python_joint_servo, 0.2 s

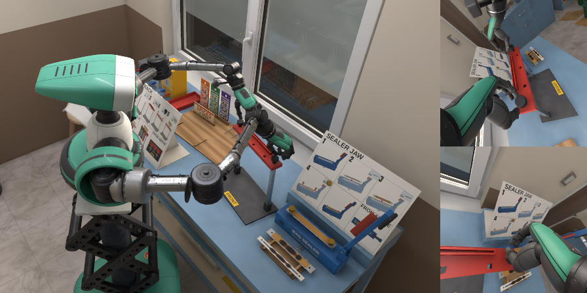R joints 99 18 -88 75 60 -78 66, 629 -22 322, 1 0 -100, 99 -11 1, 13, tips 25 41 117, 20 68 127, 6 68 124, -10 40 63, -21 39 57. L joints 88 59 -72 92 103 -68 -26, 540 211 322, 1 -1 -100, -54 84 -1, 24, tips 12 -30 121, 24 -67 125, 7 -70 127, -10 -41 62, -21 -39 57. Torso joints 295. Base. Camera 200 -1043 1317, 14 73 -66, 99 -16 4
right.servo_j([1.730, 0.315, -1.529, 1.305, 1.044, -1.364, 1.144])
right.gripper.move(0.013)
right.move_thumb(0.025, 0.041, 0.117)
right.move_index(0.020, 0.068, 0.127)
right.move_middle(0.006, 0.068, 0.124)
right.move_ring(-0.010, 0.040, 0.063)
right.move_little(-0.021, 0.039, 0.057)
left.servo_j([1.529, 1.028, -1.265, 1.612, 1.796, -1.179, -0.456])
left.gripper.move(0.024)
left.move_thumb(0.012, -0.030, 0.121)
left.move_index(0.024, -0.067, 0.125)
left.move_middle(0.007, -0.070, 0.127)
left.move_ring(-0.010, -0.041, 0.062)
left.move_little(-0.021, -0.039, 0.057)
torso.move(0.295)
base.move(0.000, 0.000, 0.000)

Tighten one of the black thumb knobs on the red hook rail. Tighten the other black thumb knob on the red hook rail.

right.servo_j([1.725, 0.323, -1.532, 1.314, 1.045, -1.365, 1.142])
right.gripper.move(0.049)
right.move_thumb(0.012, 0.008, 0.123)
right.move_index(0.023, 0.075, 0.127)
right.move_middle(0.006, 0.074, 0.125)
right.move_ring(-0.010, 0.040, 0.065)
right.move_little(-0.021, 0.039, 0.059)
left.servo_j([1.529, 1.026, -1.267, 1.612, 1.792, -1.179, -0.452])
left.gripper.move(0.048)
left.move_thumb(0.016, -0.013, 0.124)
left.move_index(0.023, -0.073, 0.125)
left.move_middle(0.007, -0.075, 0.127)
left.move_ring(-0.010, -0.041, 0.064)
left.move_little(-0.021, -0.039, 0.059)
